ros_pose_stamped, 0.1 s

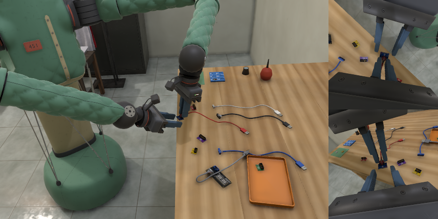R 741 270 70, 9 86 -50, 99 -11 -1, 40. L 747 306 93, -4 -18 -98, -99 10 2, 11. Camera 1389 -138 711, -69 39 -61, 54 83 -8
right_pose: {position: {x: 0.7414, y: 0.2699, z: 0.0703}, orientation: {x: -0.646, y: -0.578, z: -0.368, w: 0.337}}
right_gripper: {position: 0.0400}
left_pose: {position: {x: 0.7466, y: 0.3056, z: 0.0928}, orientation: {x: 0.667, y: -0.739, z: 0.056, w: 0.075}}
left_gripper: {position: 0.0109}

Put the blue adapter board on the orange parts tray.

right_pose: {position: {x: 0.7378, y: 0.2300, z: 0.0749}, orientation: {x: -0.646, y: -0.578, z: -0.367, w: 0.337}}
left_pose: {position: {x: 0.7474, y: 0.3049, z: 0.0930}, orientation: {x: 0.667, y: -0.739, z: 0.056, w: 0.074}}
left_gripper: {position: 0.0002}
